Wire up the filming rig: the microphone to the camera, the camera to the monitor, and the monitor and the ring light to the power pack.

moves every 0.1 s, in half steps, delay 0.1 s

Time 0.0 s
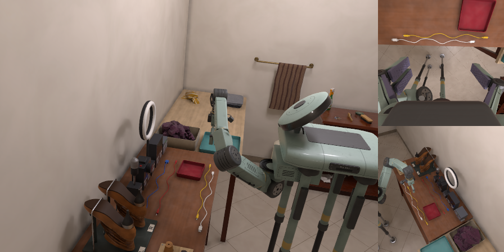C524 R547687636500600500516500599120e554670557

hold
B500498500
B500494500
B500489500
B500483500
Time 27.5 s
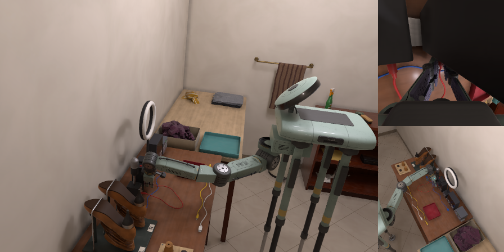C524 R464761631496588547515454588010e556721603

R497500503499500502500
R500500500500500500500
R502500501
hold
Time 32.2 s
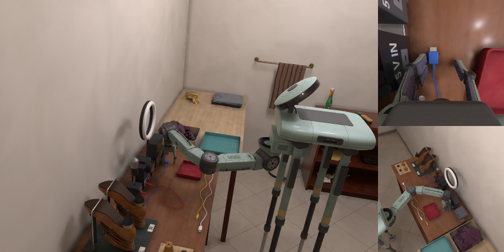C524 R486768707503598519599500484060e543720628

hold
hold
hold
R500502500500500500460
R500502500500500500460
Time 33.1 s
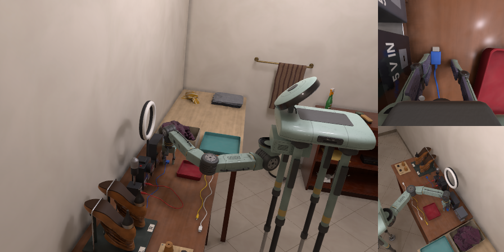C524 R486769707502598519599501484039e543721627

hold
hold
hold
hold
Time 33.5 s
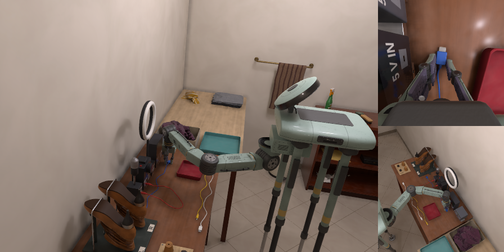C524 R486769707502598519599501484021e543721627

hold
hold
R502492501
R502480501499498497500
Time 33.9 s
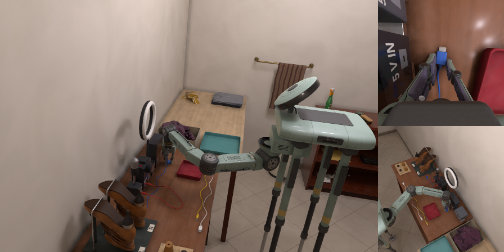C524 R486769707502598519599501484020e543721627

R501464496500490500500
R505458493500480500500
R506468490500464500500e507480481
R508484486500450500500e510484474
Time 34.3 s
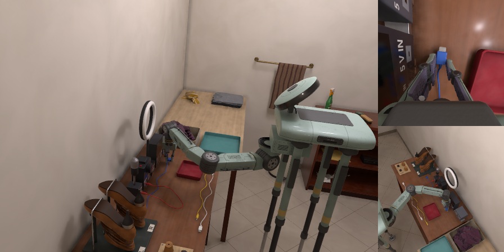C524 R487763707502598519600500492020e543718627

R511494483500442500500e512484470
R509496482500438500500e514488469
R507494483500438500500e511486478
R502494484500438500500e509486484
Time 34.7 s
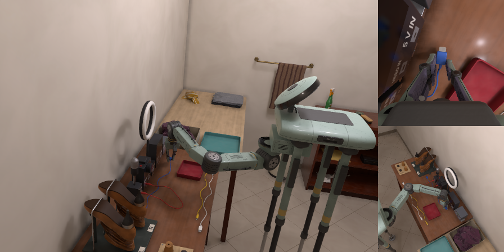C524 R489760703493598518595501533020e546715620

R497492481500438500500e510480485
R497492481500438500500
R496492483500438500500
R496490483500438500500
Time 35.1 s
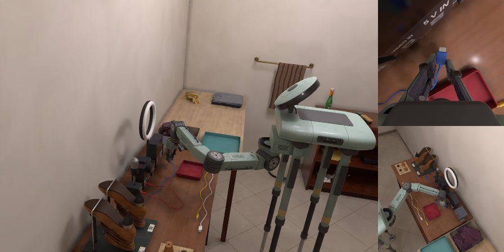C524 R489759699486598513570501572020e548711617

R494490483500438500500e504476500
R494492483498440499500
R489498485498446499500
R480506490500454500500
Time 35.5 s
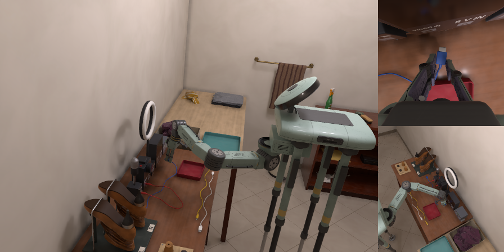C524 R488757696481598505530501595020e548707618

R471512497500470500500
R469518503500484500500
R474516505
R483508504e496498509
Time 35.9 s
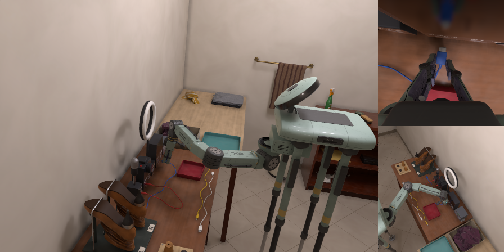C524 R482759694481598500506501600020e546707622

R491502501
hold
hold
hold
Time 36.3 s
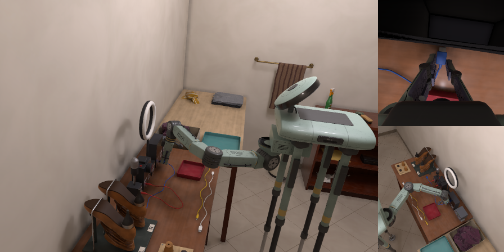C524 R480760695481598500506501600020e546707623

R498500499
R494500500
R489500500
R488500502
R490500503
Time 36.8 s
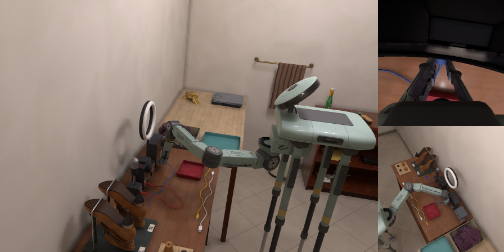C524 R479760695481598500506501600020e545708624

R490500503
hold
hold
hold
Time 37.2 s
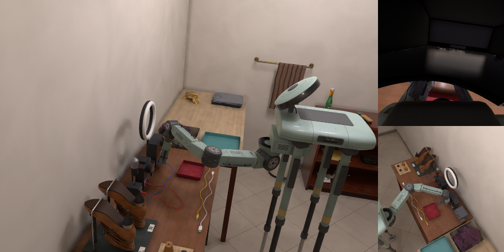C524 R478760695482598500506501600020e545708625

hold
R490502503
R486502503500500504500
R481502503501500507500
R480502503
R477502504501500507500
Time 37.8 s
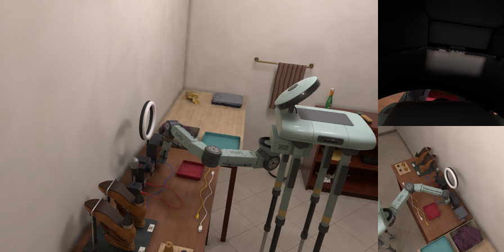C524 R477760695481598500506501600020e545708626

R476504501
R480504501
hold
hold
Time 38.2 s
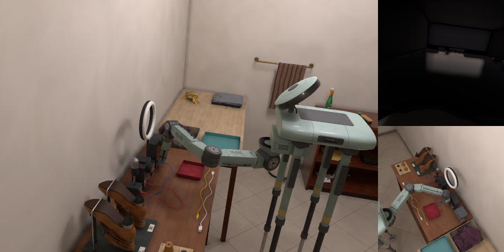C524 R476760696481598500506501600020e544708626

R487502501
R492502499501498503500
R496500499502498501500
R501500498
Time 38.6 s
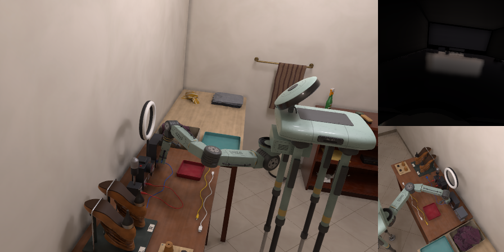C524 R476760696481598500506501600020e544708626

R501500498501498498500
hold
hold
R499500497498500499500
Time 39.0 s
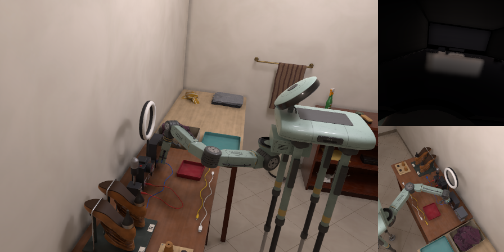C524 R476760696481598501506500600020e545708625

R496500499499502502500
R490500498499504502500
R485502500500506504500
R482502502500506506500
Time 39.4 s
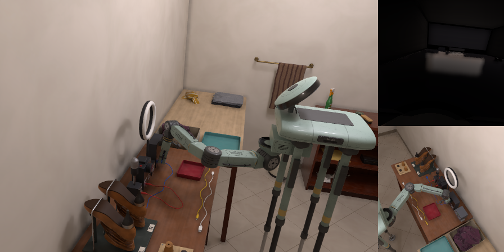C524 R476760695481598501509501600020e545709625

R482502502501506507500
R481502503
hold
R486502503500498504500
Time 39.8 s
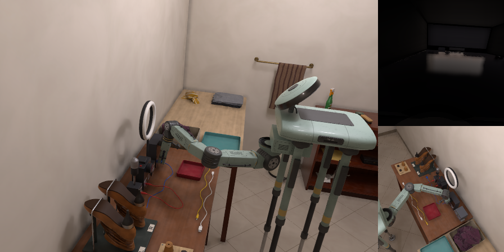C524 R476760695481598501512501599020e545709625

R491500501501498503500
R496500500502500501500e503490497
R500500500e500492500
R500500500500498500500
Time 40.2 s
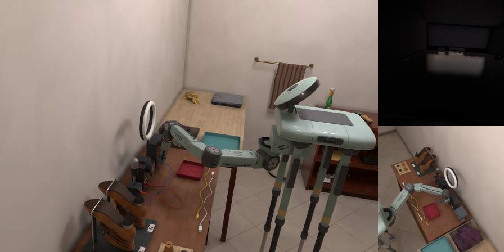C524 R476760695481598501512501599020e545708625

hold
hold
R500500500500500500511
hold
hold
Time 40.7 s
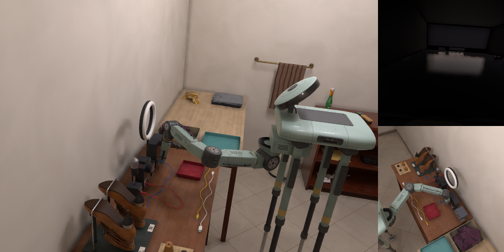C524 R476760695481598501512501599021e545708625

hold
hold
hold
R507492499
R516484498
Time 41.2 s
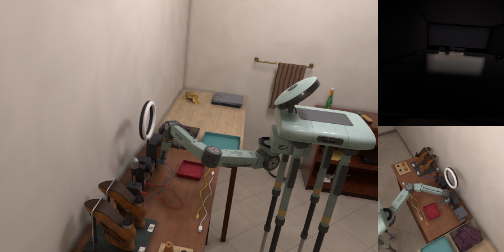C524 R476760695481598501512501599031e545708625

R533470494
R545460485500496500503
R545462462500488500500
R537470435500478500500e532476446
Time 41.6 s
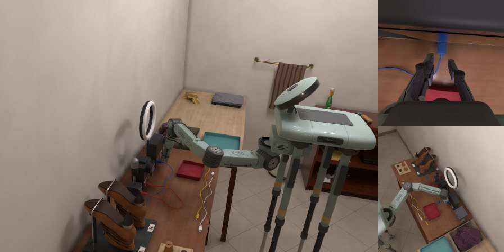C524 R482754693481598501511501599032e547705621

R516482407500464500500e540480438
R498490387500454500500e542488439
R486498374500450500500e543492442
R482500372499448502500e540496449
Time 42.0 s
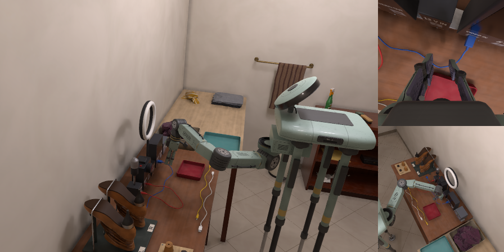C524 R487750678480598497490501600034e555701608

R479500373499448504500e537498455
R479500373499448504500e532496463
R477500374497448501500e529496471
R476500376497450501500e522498478
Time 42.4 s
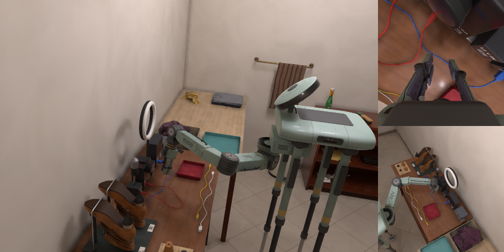C524 R482750647481598489449500586034e564701597

R475500374497448503500e517500483
R474502376497448503500e510500491
R465504383497450501500e496502505
R455508385497450501500e480510518
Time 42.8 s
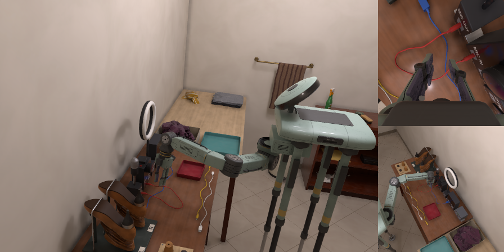C524 R477750620486597481420500560034e567701594

R448512393497452503500e466514532
R449514402495454502500e454516546
R460508428495466502500e456514545
R474506457497480501500e471510536
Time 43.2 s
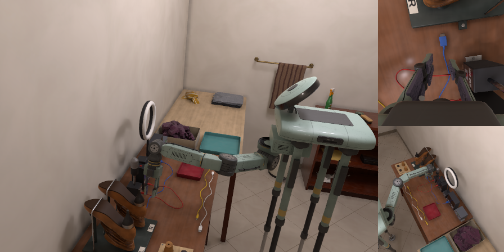C524 R467752596494597476404500527034e560703601

R487504480
R495502496497498501500
hold
hold
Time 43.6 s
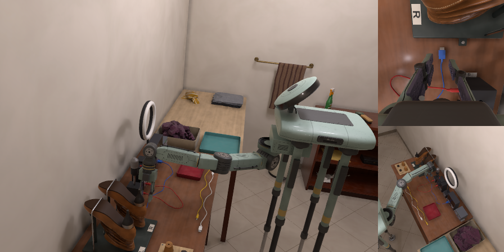C524 R464753590496597474402501518034e556705606

hold
R497514503
R496530505
R496550505500498500500
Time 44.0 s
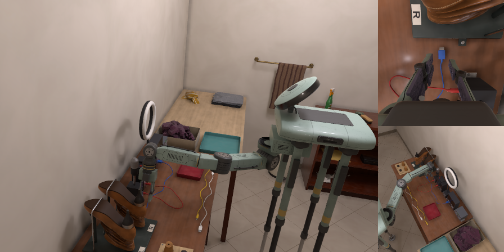C524 R463754590496596474402500518034e556705605

R497560503
R499556502
R499544502
R500528500
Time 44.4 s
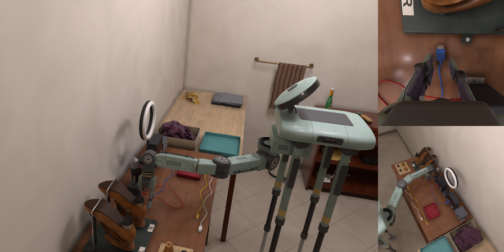C524 R463765591496596474401500517034e556711604

R500514500
R500504500
R500506500500500500466
hold
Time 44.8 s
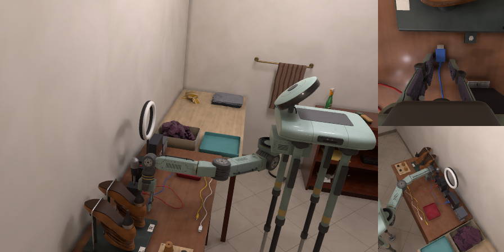C524 R463769591496596474401500517034e556713604

hold
hold
hold
R497504501
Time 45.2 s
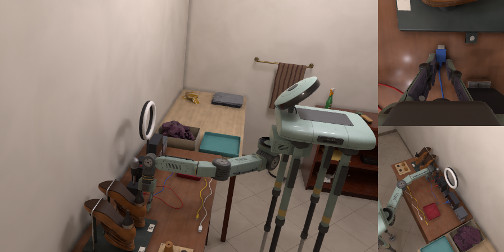C524 R463769591496596474401501517021e556713604

hold
hold
hold
hold
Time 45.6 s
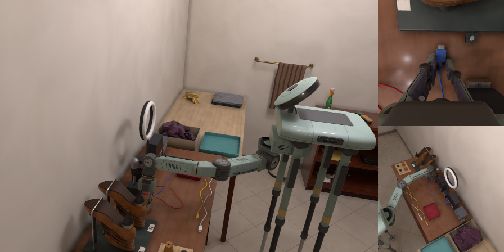C524 R463769591496596473401501517020e556713604

R497492501e502490501
R502478501e505482498
R521464496500498500500e521476480
R545462490500496500500e541474456
R576476481502494501500e568476428
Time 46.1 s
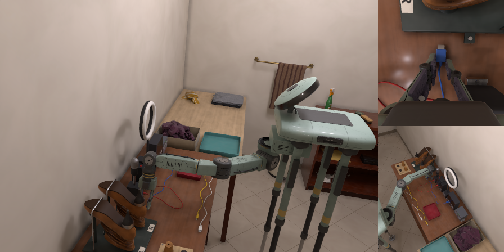C524 R465765591496596473401500516020e557710602

R601494478503492499500e587486416
R616504479501492498500e599488419
R625506489501492498500e602486429
R625504505501490496500e601488441
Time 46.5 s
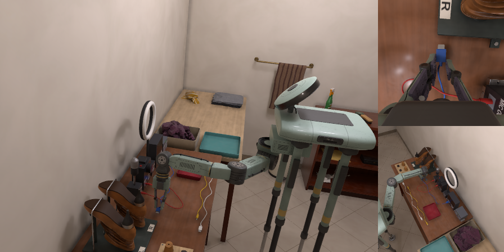C524 R485762586496596473401499511020e576706585

R622500518e594488453
R610498537501502496500e582486466
R595496557501512498500e570486476
R576492580501528498500e544490487
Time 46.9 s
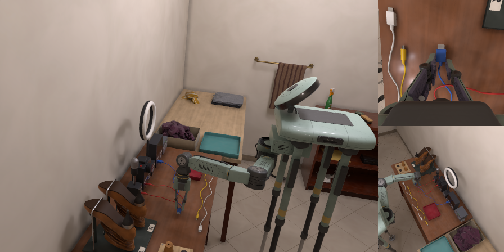C524 R510762590497596473400499509020e596703574

R554490597501542496500e522494494
R524486602501552496500e495494502
R497484600501560498500e475494509
R471482588503562499500e459496516
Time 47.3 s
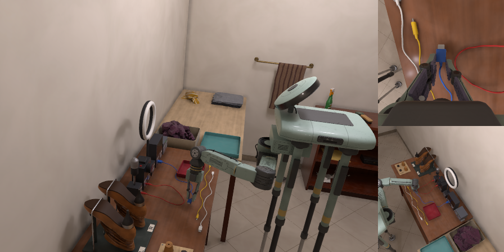C524 R522760610490596475407500537020e602701573

R453480580503564499500
R444480575500564500500
R441482573499564502500
R431488565502566501500e445512525
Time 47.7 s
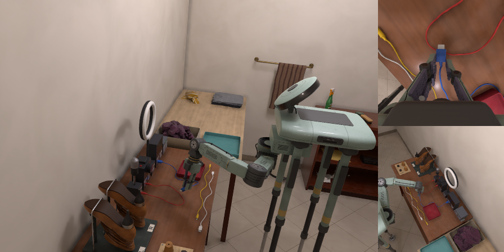C524 R515757626482597481430501571020e591701577

R423494553502564501500e447514526
R413500545501564503500e445518530
R407506538499564502500
R408510532499558502500
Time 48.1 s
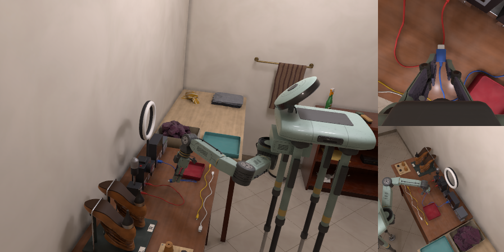C524 R497754640475597494477500597020e579704583

R413514528501550503500
R426520522501534503500e456518534
R442522516499518502500e464514531
R460516508e477512521
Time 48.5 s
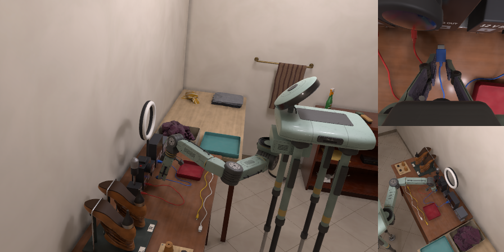C524 R479757647474597504514500599020e567709592

R478510502e489504511
R492504499e497502503
Re500502500
hold
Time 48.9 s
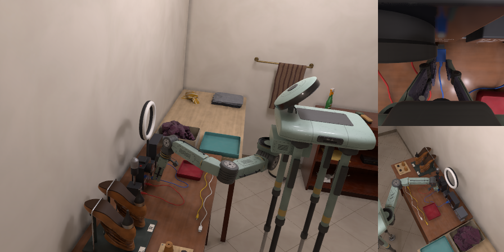C524 R473760648474596504517501599020e563711595

hold
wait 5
R498500499
R496500500
R490500503
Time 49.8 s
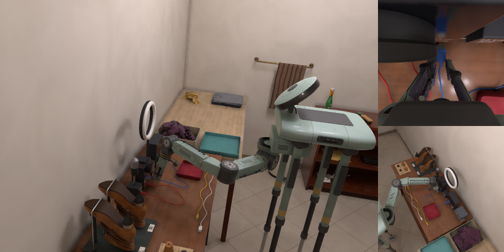C524 R473760648474596504517501599020e563711595

R487500501
R488500502
R493500501
hold
